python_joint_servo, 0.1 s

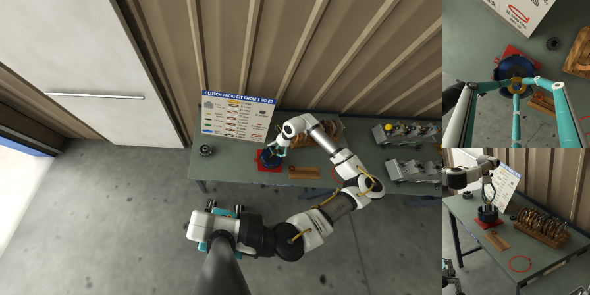R joints 87 56 -90 97 -93 88 -57, 512 -254 176, 0 -1 -100, 13 -99 1, 32, tips 0 -20 199, 21 11 200, -21 13 200. Torso joints 463. Base. Camera 39 2 1116, 42 9 -91, 20 -98 -1
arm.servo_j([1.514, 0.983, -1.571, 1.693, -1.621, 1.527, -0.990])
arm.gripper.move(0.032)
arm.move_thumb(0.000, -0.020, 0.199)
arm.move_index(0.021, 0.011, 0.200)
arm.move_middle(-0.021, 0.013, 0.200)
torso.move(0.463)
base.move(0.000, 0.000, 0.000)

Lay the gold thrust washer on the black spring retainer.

arm.servo_j([1.514, 0.976, -1.577, 1.708, -1.645, 1.526, -0.967])
arm.gripper.move(0.017)
arm.move_thumb(0.000, -0.008, 0.196)
arm.move_index(0.004, 0.002, 0.194)
arm.move_middle(-0.004, 0.002, 0.194)
